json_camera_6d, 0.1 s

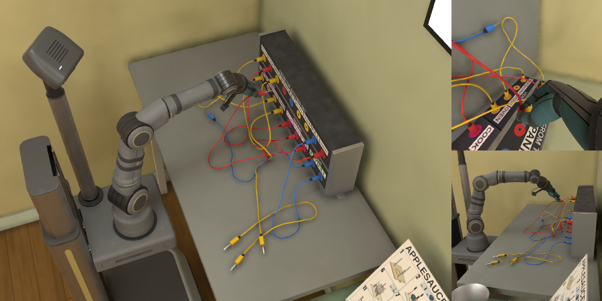R 105 -192 1972, 73 39 56, -23 -63 74, 1, tips 13 30 104, 13 51 105, 6 37 53. Base. Camera 1580, -2 -64 -77
{"arm": {"position": [0.105, -0.192, 1.972], "rotation": [-0.640, 0.670, 0.376, -0.226, -0.632, 0.741], "gripper": 0.001, "thumb": [0.013, 0.030, 0.104], "index": [0.013, 0.051, 0.105], "middle": [0.006, 0.037, 0.053]}, "base": [0.000, 0.000, 0.000]}

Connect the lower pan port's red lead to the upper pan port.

{"arm": {"position": [0.132, -0.190, 1.988], "rotation": [-0.605, 0.722, 0.336, -0.316, -0.605, 0.731], "gripper": 0.000, "thumb": [0.014, 0.043, 0.099], "index": [0.015, 0.036, 0.100], "middle": [0.006, 0.037, 0.053]}, "base": [0.000, 0.000, 0.000]}
